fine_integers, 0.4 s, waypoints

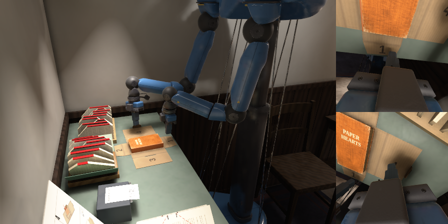R 517 -170 64, 2 20 -98, 56 -81 -15, 0. L 367 -46 48, 0 -14 -99, 2 -99 14, 0. Base. Camera 715 1065 680, -27 -87 -41, -95 30 -1
51709,-17022,6357,-28276,-8634,-1134,0,36749,-4650,4831,30020,311,32,0,0,0,0

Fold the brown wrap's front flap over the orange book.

52666,-12484,6149,-26557,-12620,-1700,1,32292,-930,3549,31360,333,-12,31,6,-6,0
